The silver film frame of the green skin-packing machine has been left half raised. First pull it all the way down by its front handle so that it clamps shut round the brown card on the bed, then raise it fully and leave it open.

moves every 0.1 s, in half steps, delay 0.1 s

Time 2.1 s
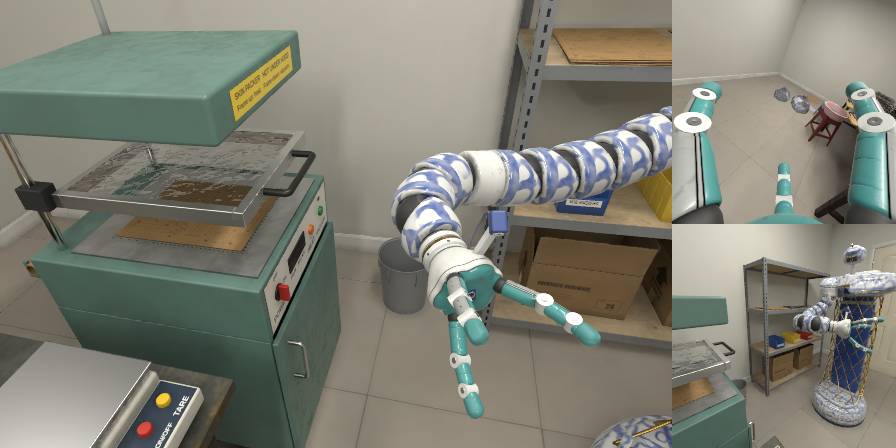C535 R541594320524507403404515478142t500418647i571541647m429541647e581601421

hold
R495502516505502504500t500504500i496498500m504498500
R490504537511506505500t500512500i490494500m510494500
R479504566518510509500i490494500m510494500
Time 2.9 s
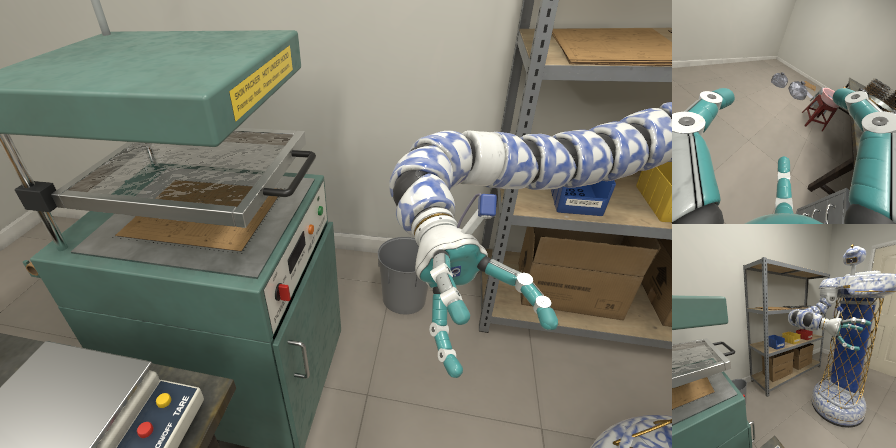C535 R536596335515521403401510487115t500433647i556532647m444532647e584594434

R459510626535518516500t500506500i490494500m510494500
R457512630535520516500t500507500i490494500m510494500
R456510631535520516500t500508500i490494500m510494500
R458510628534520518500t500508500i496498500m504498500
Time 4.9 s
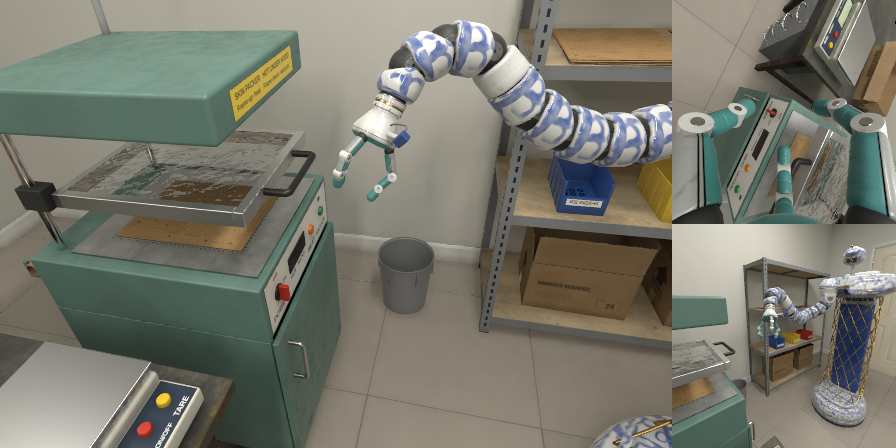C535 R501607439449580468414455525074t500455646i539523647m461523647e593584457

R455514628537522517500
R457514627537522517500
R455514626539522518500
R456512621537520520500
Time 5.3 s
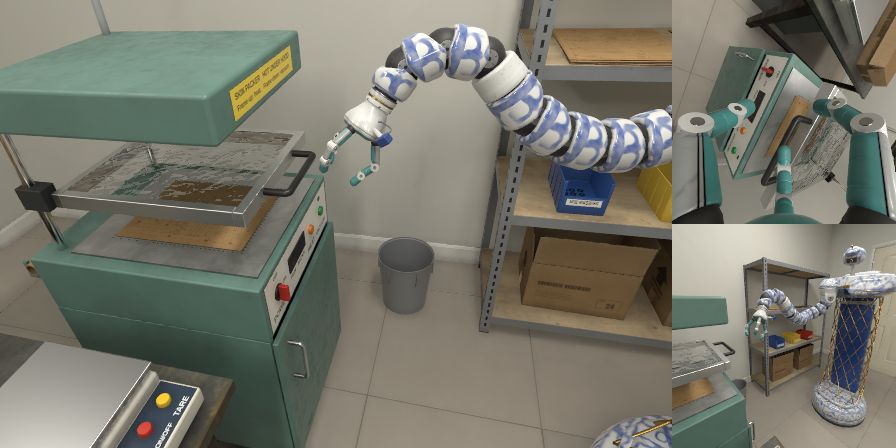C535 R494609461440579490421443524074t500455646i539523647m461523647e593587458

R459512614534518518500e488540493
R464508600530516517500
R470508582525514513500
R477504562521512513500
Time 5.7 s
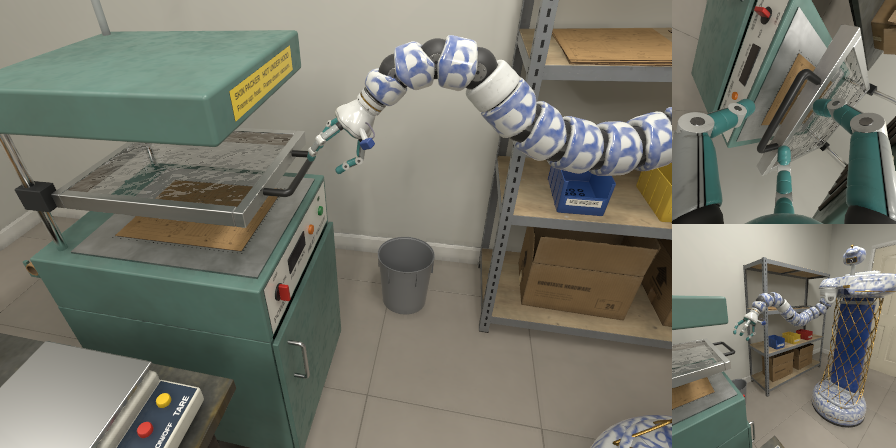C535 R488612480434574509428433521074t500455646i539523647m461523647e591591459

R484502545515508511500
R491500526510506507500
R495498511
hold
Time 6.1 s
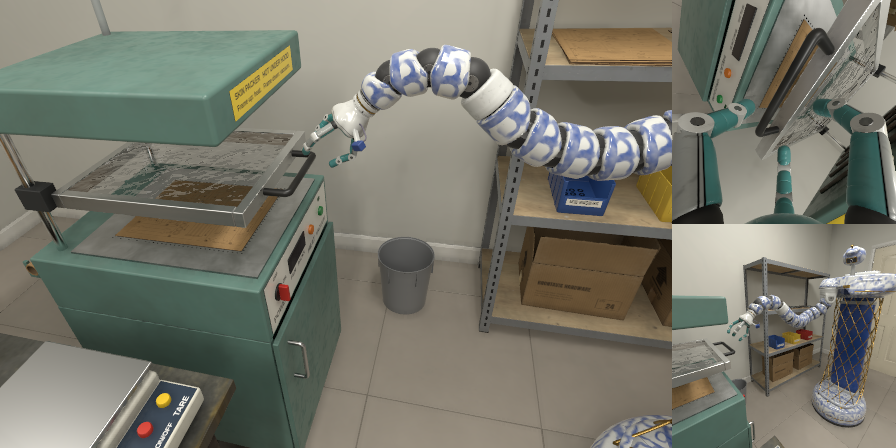C535 R485612488431570518432429518074t500455646i539523647m461523647e590594459

hold
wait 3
R502496497
hold
hold
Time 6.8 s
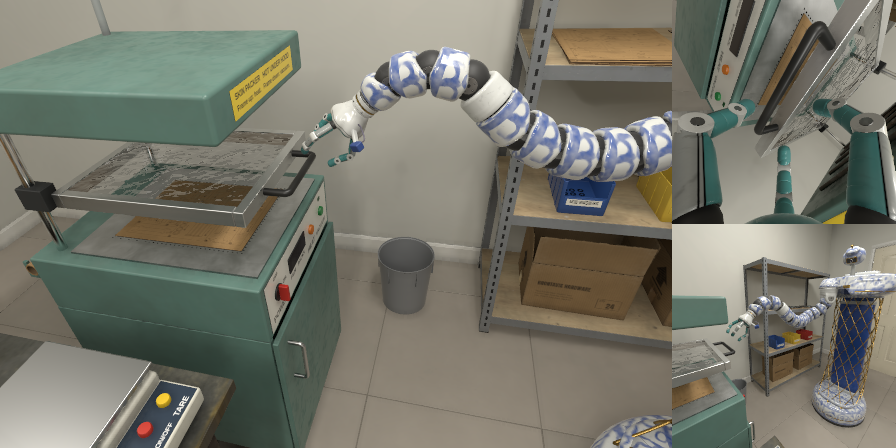C535 R485612488431570519433428518074t500455646i539523647m461523647e590594458

R502496497
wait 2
R489512495t500505500i496497500m504497500
R476528495
R460546493t500505500i496497500m504497500
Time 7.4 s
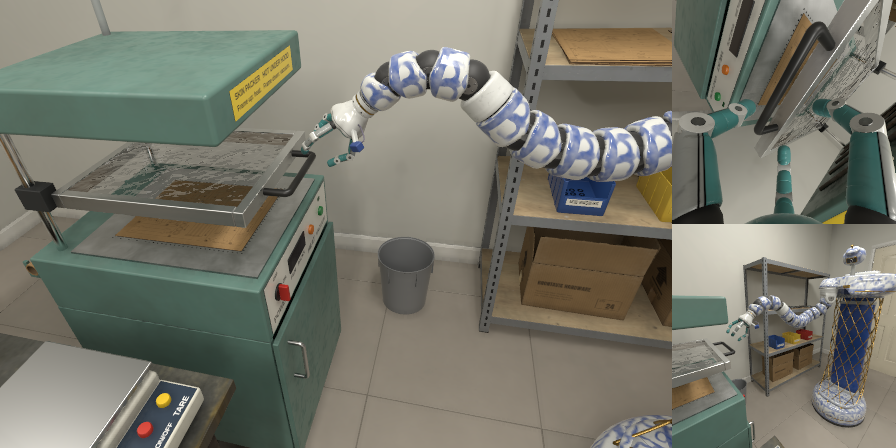C535 R483614488431570519433428518068t500458647i537521647m463521647e590594459

R452554497500498500500t500505500i495498500m505498500
R451558499t500505500i495498500m505498500
R453552500t500505500i495498500m505498500
R460546500t500505500i496497500m504497500
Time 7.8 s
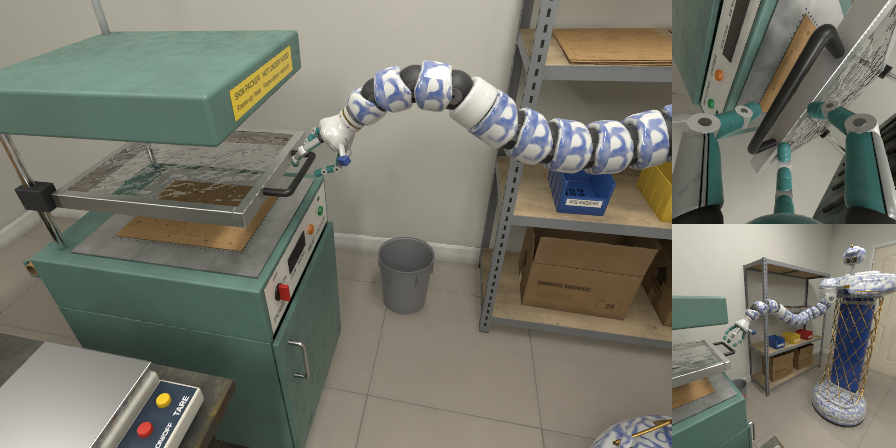C535 R475622488431570518432428518057t500464647i532519647m468519647e586595462

R468536504t500505500i496497500m504497500
R480524503t500505500i496497500m504497500
R492516501t500505500i495497500m505497500
R497508500t500505500i495498500m505498500
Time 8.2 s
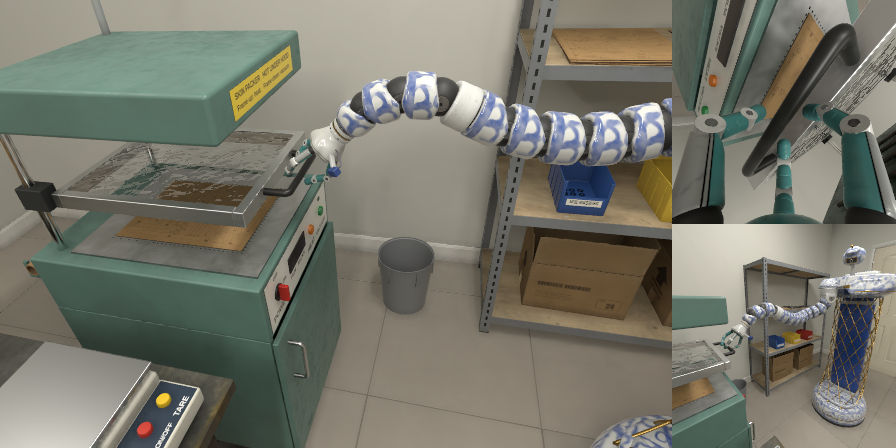C535 R471628489431570518433428518046t500470646i527515647m473515647e584594465

R501506498t500505500i495498500m505498500
R501504498t500505500i495497500m505497500
R502504497t500505500i496497500m504497500
Rt500505500i496497500m504497500
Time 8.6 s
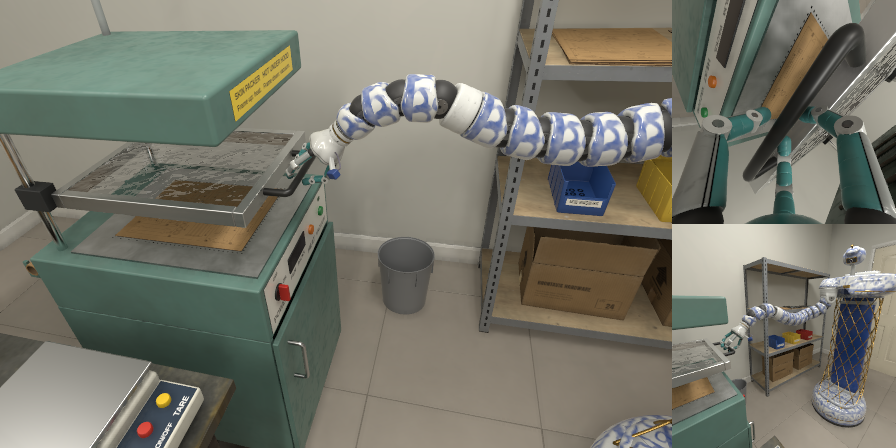C535 R471629489431570518433428518034t500476646i522513647m478513647e584595465

Rt500505500i495497500m505497500
Rt500505500i495497500m505497500
Rt500505500i495497500m505497500
Rt500505500i495497500m505497500
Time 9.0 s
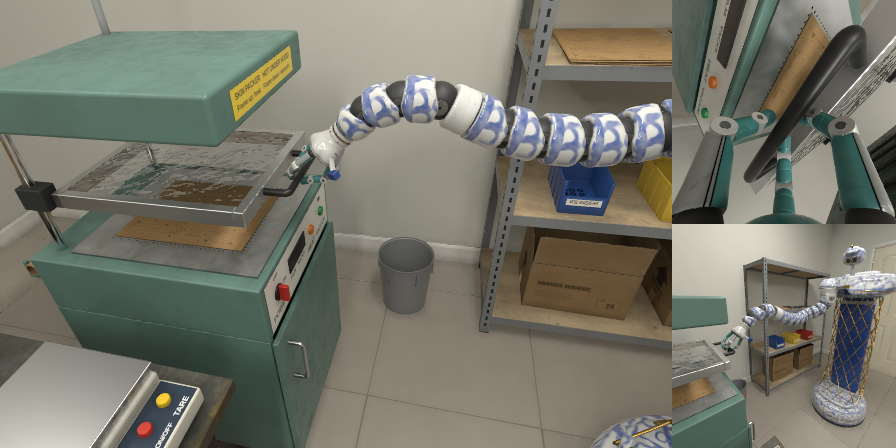C535 R471629489431570518433428518021t500482646i517509647m483509647e584596465

Rt500505500i495497500m505497500
Rt500505500i495497500m505497500
Rt500505500i495497499m506497499
Rt500500499i494497499m506496499
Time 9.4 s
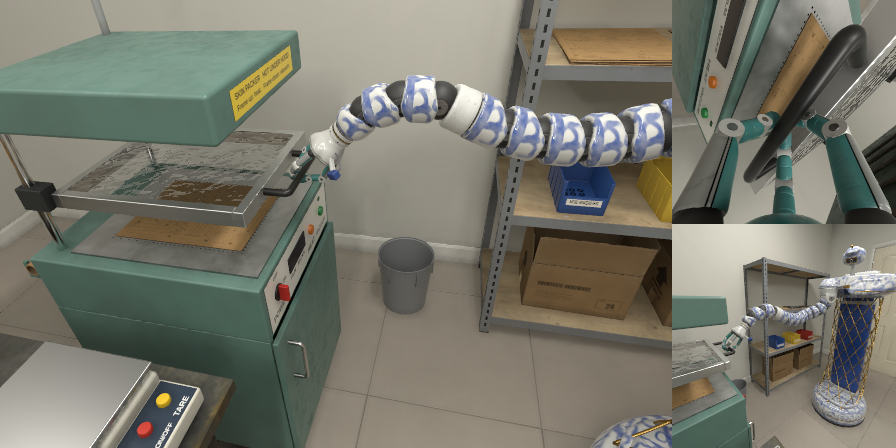C535 R471629489431570518433428518012t500487647i512507647m488508648e584595465

R505496496t500499500i494496499m506496499
Rm505496499
R508498496i495496499m506495499
R508498496t500504498i494495496m507494496
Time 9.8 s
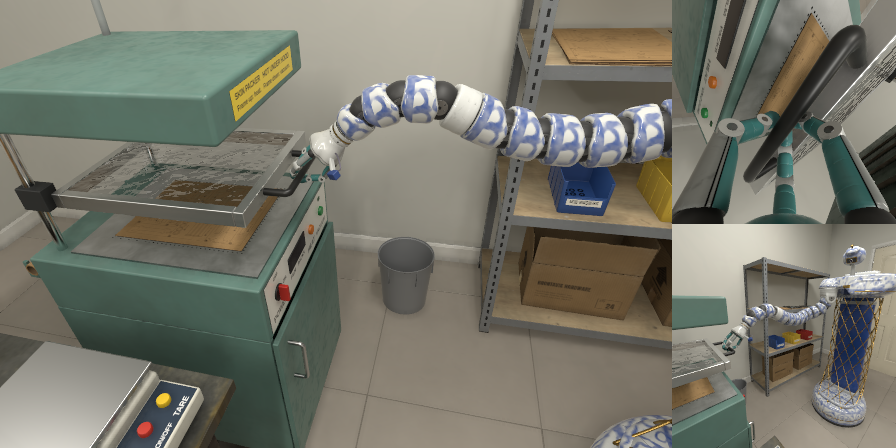C535 R471629489430570518433428518009t500486647i509507648m491507648e584596465

Rt500514493i482488488m518488488
Rt500522488i473482478m527482478
Rt500523486i471480475m529480474
Rt500521487i473481476m527480476
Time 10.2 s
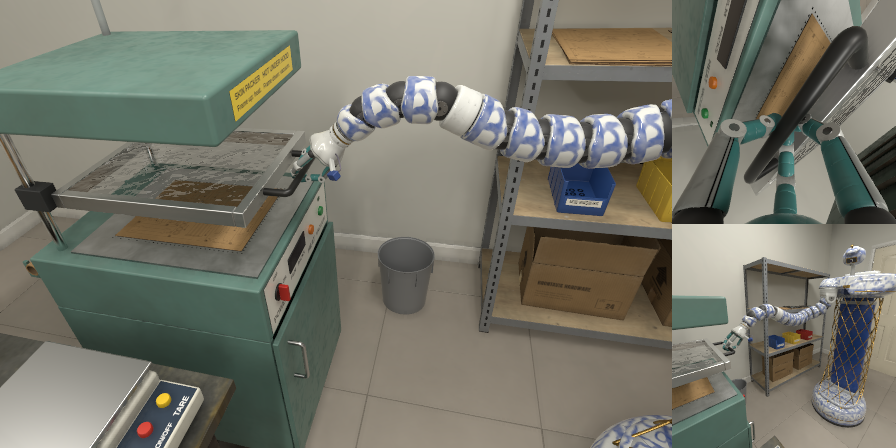C535 R471630489431570518433428518002t500490645i505506646m495507646e584596464

hold
R508502496
R508518496
R508546496
R510578497t500518489
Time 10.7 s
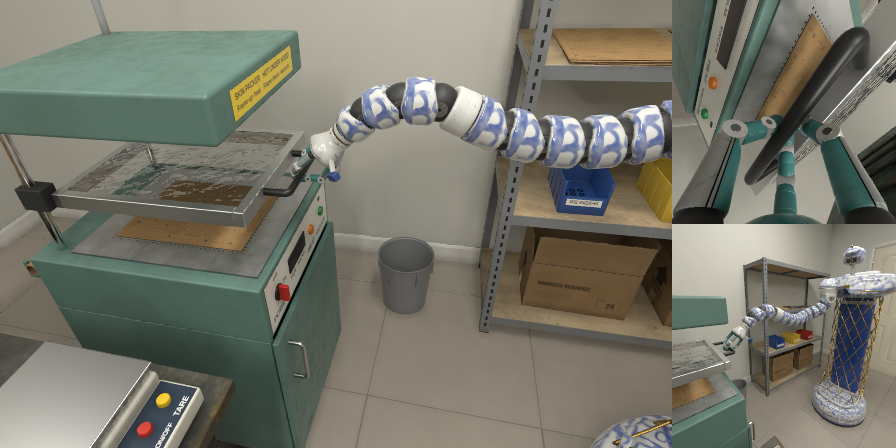C535 R471631489430569518433428518000t500493644i505507646m495507646e584597464

R510606497t500517489i474481477e510566497
R510618497e512572497
R510614497e511568498
R510604497e510562497
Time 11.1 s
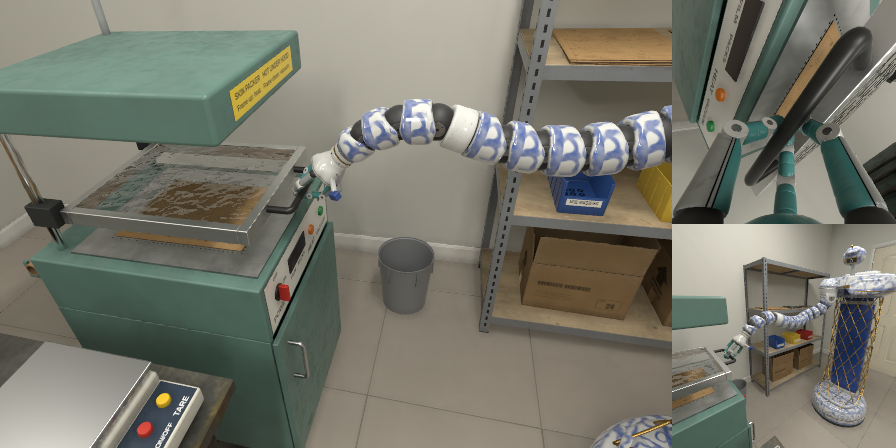C535 R471647489430569518433428518000t500493644i505507646m495507646e585606464

R511586495e510550497
R511564495
R510546497
R510536497
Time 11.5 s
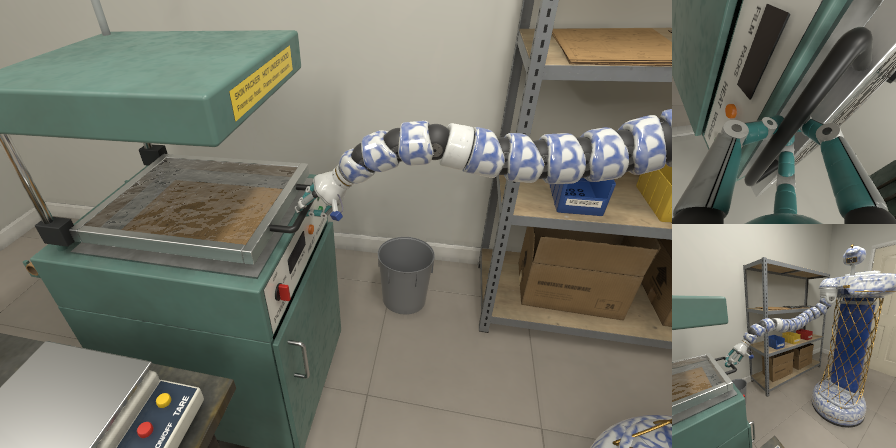C535 R471658489431570518433428518000t500493644i505507646m495507646e586612464

R510528497
R510524497
R510520497
hold
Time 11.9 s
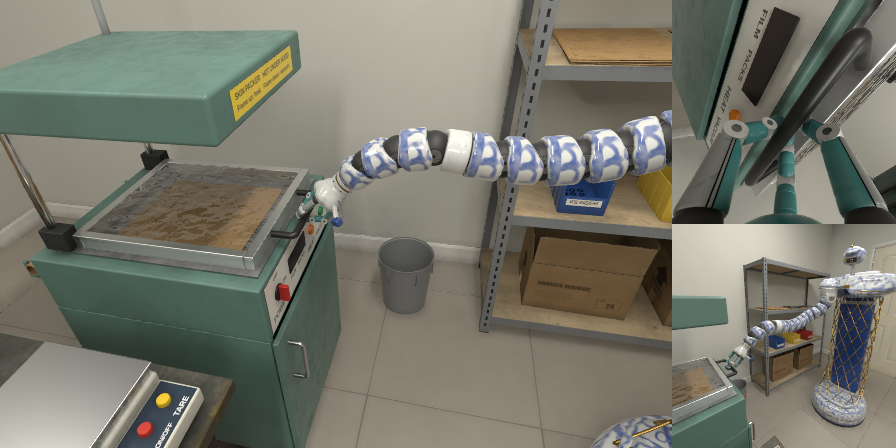C535 R471662489430569518433428518000t500493644i505507646m495507646e586613464

hold
R510492497
R508474496
R507444498
R507410498
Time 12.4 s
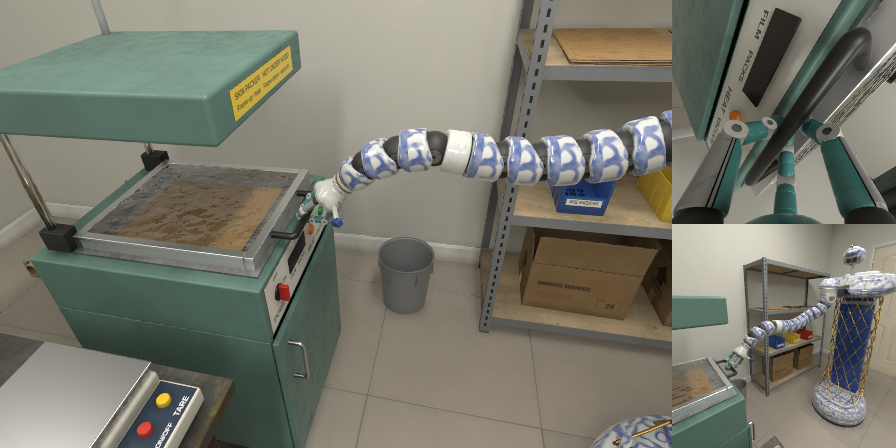C535 R471661489431570518432429518000t500492644i505506646m495506646e586612464

R507376498t500519488i474483478m526483478
R507360498
R507352498502500501500
R507350498e491410513
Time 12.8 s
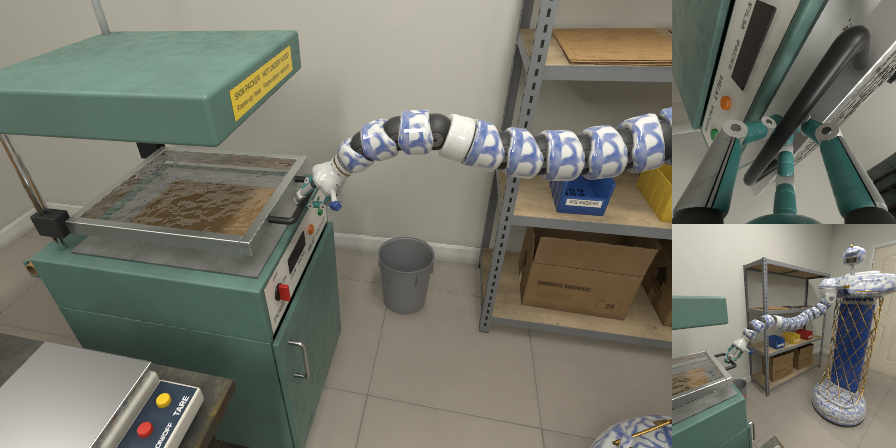C535 R471644489431570518433428518000t500492645i505505646m495505646e585603464

R508352496
R508348496
R508354496
R508368496t500519488i474483477m526482477
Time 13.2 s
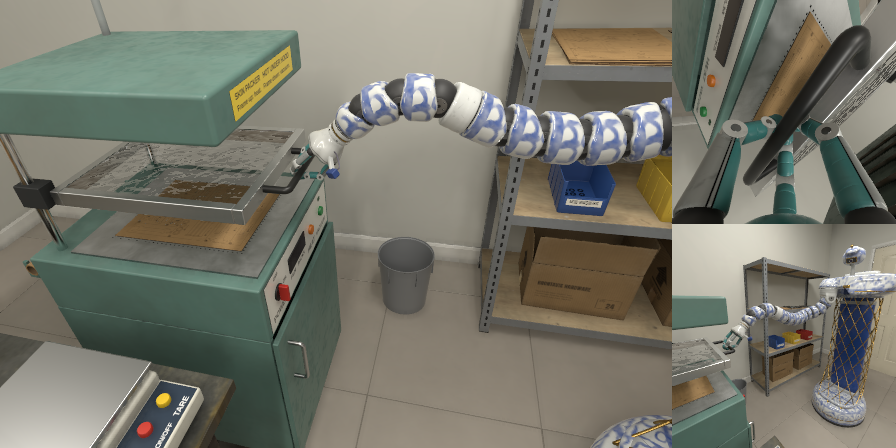C535 R471623489431570518432428517000t500492645i505505646m495505646e583589466

R508386496
R508404496
R508426496
R508442496
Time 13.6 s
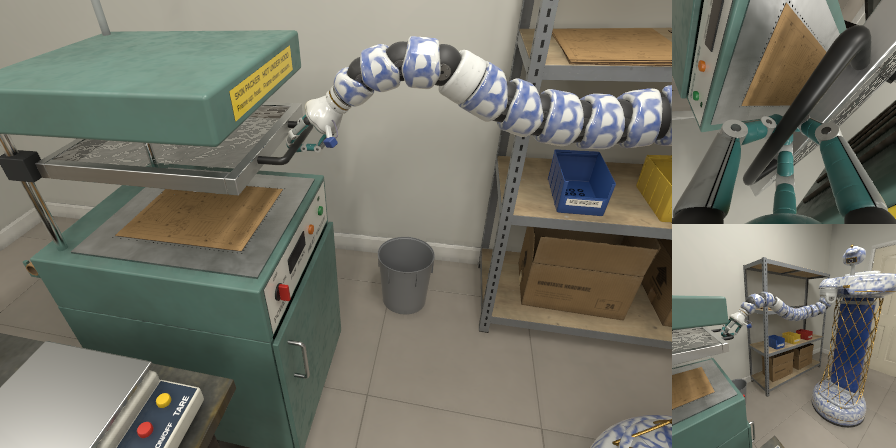C535 R471607489431570518432428517000t500492645i505505646m495505646e582578467

R508452496
R508458496
R508466496
R508470496
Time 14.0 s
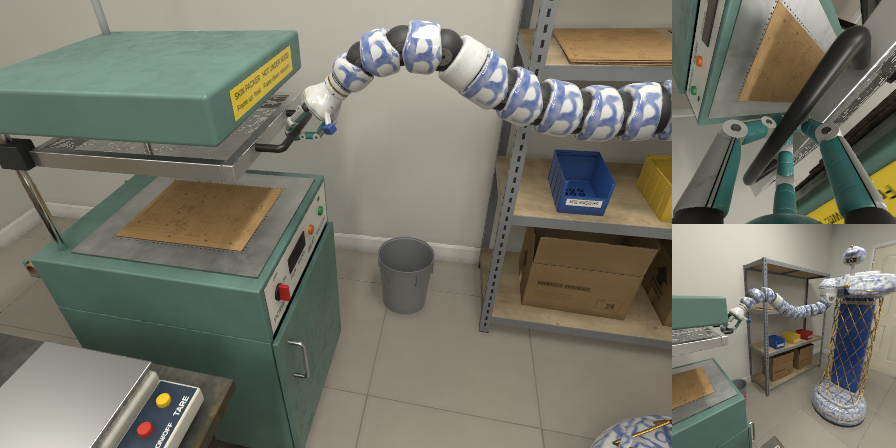C535 R471601489431570518432428517000t500492645i505505646m495505646e582574467

R508474496
R508478496
R508482496
Rt500519488
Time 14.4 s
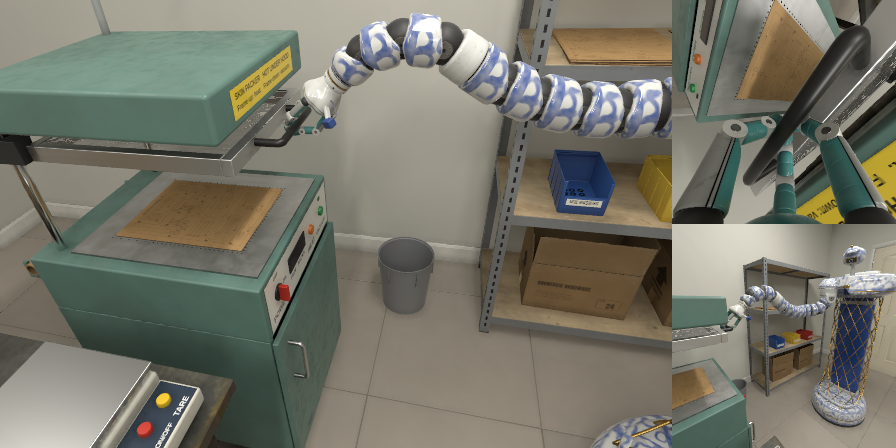C535 R470599489431570518432428517000t500491645i505504646m495505646e582572468

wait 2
R502496497500500500500
hold
Ri474484478
hold
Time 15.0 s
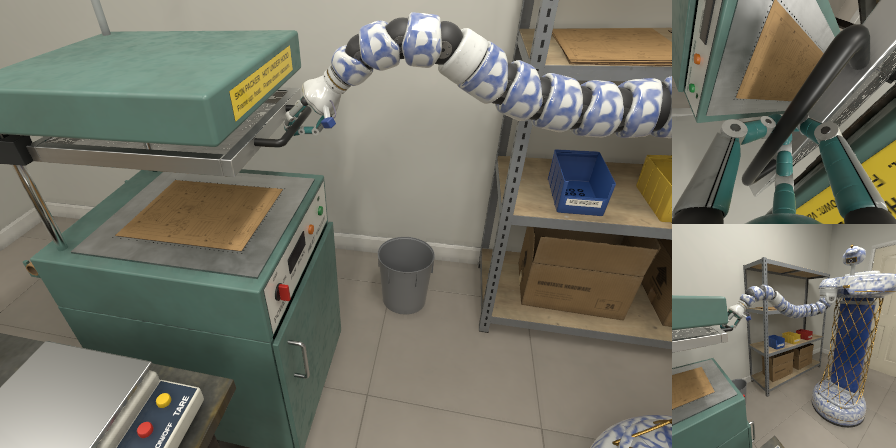C535 R470599489431570518432429517000t500491645i505503645m495504646e581572468

R501498498
hold
Ri475485478
Rm525485478
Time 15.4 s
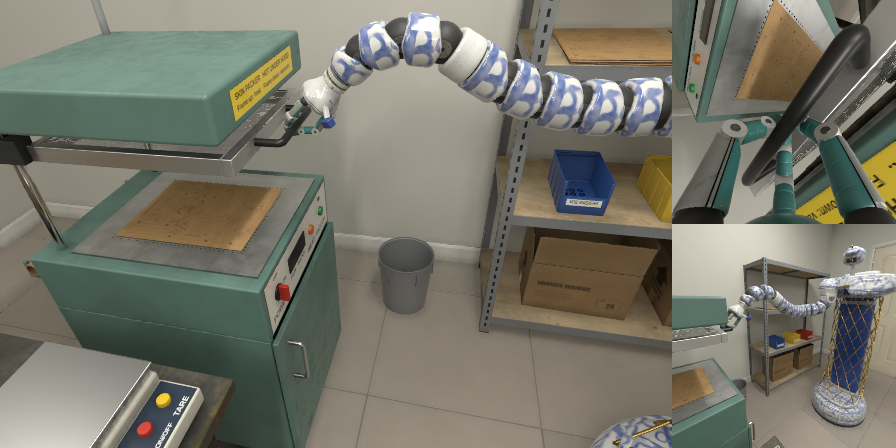C535 R470599489431570518432428517000t500491645i505503645m495503646e581572468

Ri476485478m524485478
hold
Ri477486478m523485478
R502498497i478486479m522485479
Rt500519488i479486479m521486479
Rt500507494i491493489m509493489
Rt500480502i520509502m480509502
Rt500460503i540520504m460520504
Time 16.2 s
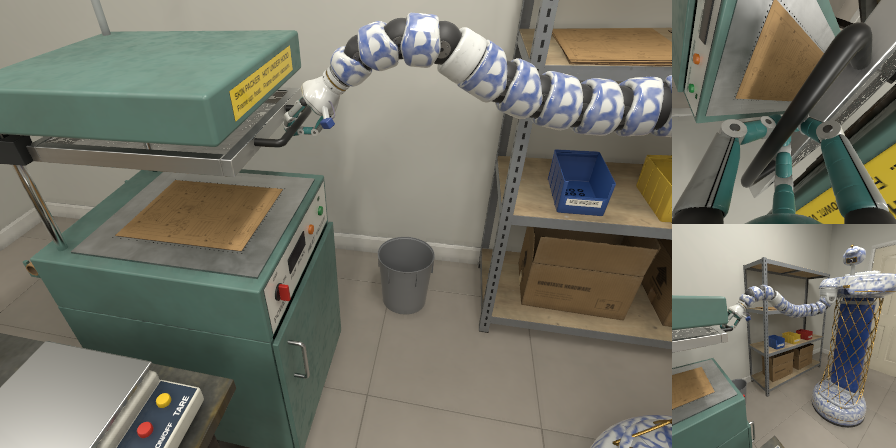C535 R470599489431570518432429517001t500489644i507503642m494503643e581572468

Rt500460503i547524504m453524504
Rt500471500i534520501m466519501
Rt500488499i515510499m485510499
Ri502503499m497503499
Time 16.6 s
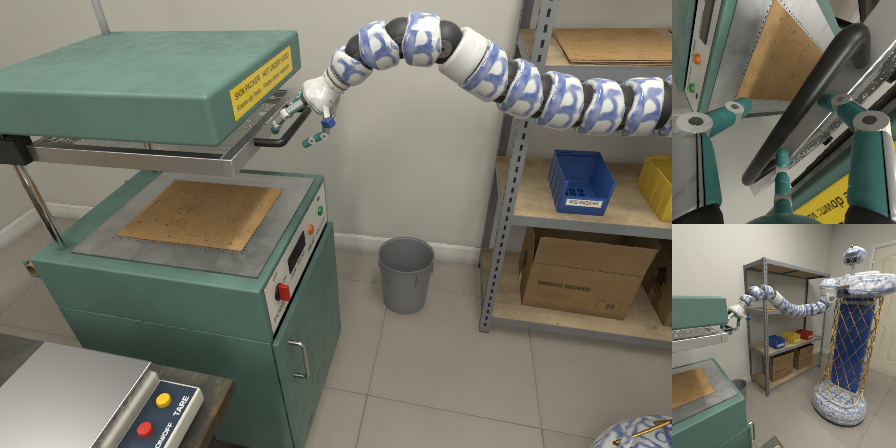C535 R470599489431570518432429517093t500448647i550526647m450526647e581572468

R502496497m502501500
R518482493i498500500
R535464489i498500500m502500500
R560452482i498500500
R580450479502500501500m502500500
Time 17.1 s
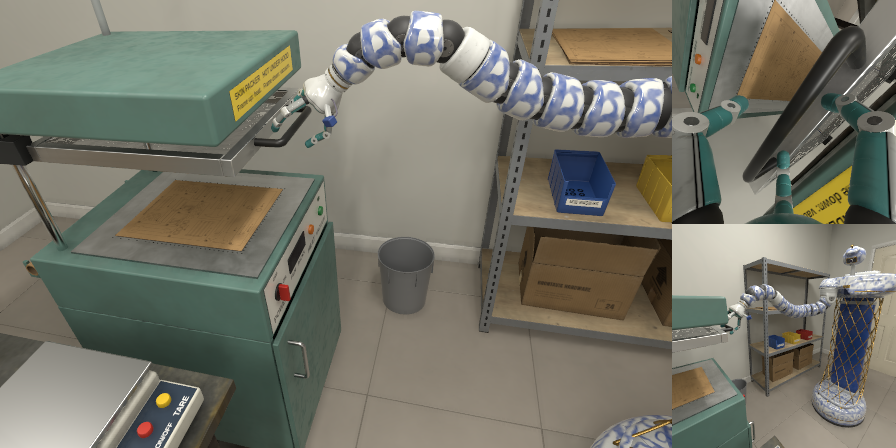C535 R473596488431570518432428517092t500447647i548526646m452527647e583573467

R593456474
R603464474i499500500
R595476478i499500500
R581482480t500501500i498500500m501499500
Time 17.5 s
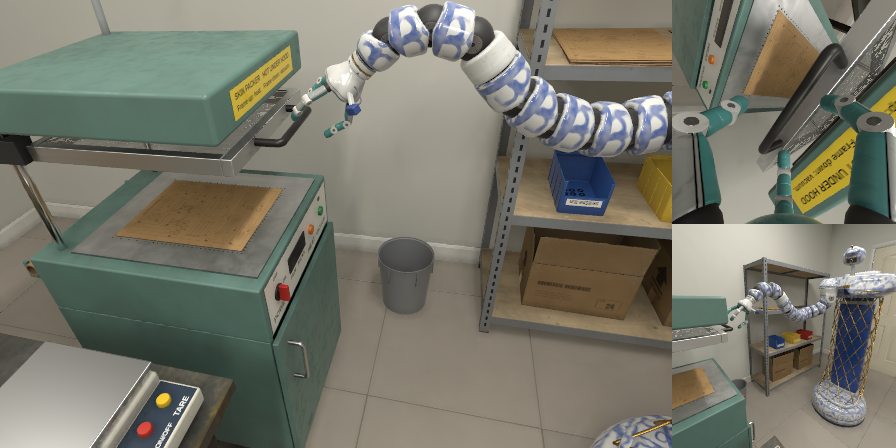C535 R487589484430569518433427516091t500447647i547526646m453527647e590580457

R554492487
Ri499500500
hold
hold
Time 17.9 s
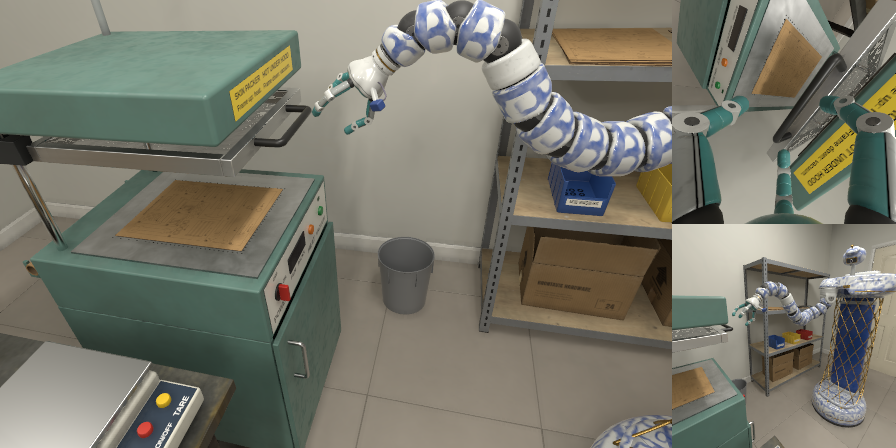C535 R495588482430569518433428517089t500448647i546526646m454526647e592582452

R504496498
hold
hold
hold
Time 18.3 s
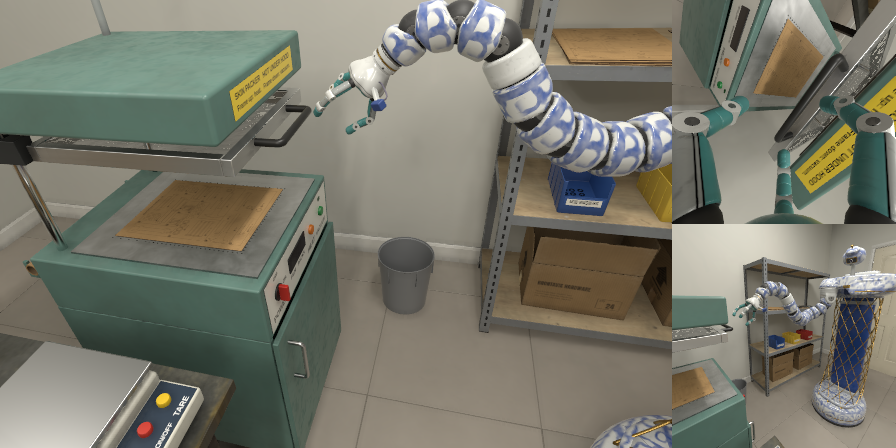C535 R495588482430569518433428517089t500448647i546526646m454526647e592581452

hold
hold
hold
hold
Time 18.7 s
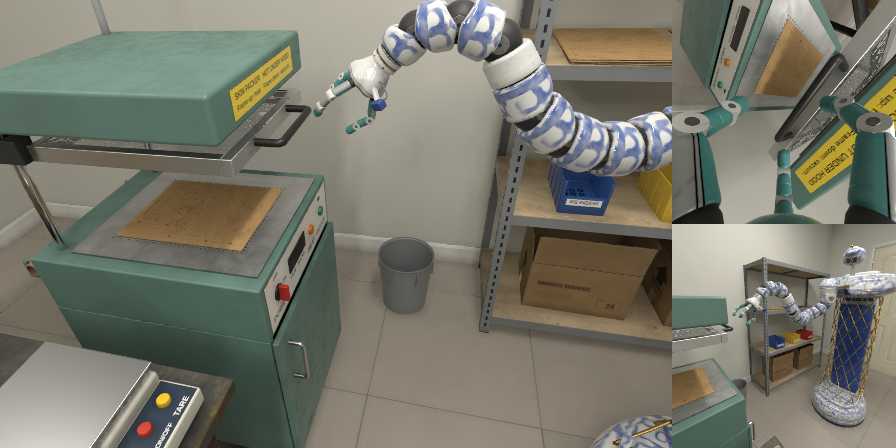C535 R495588482430569518433428517089t500448647i546526646m454526647e592581452

hold
hold
hold
hold
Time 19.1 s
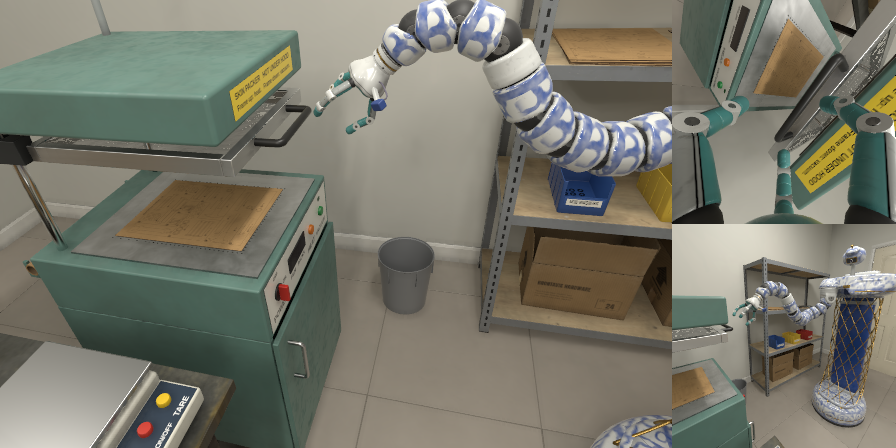C535 R495588482430569518433428517089t500448647i546526646m454526647e592581452

done
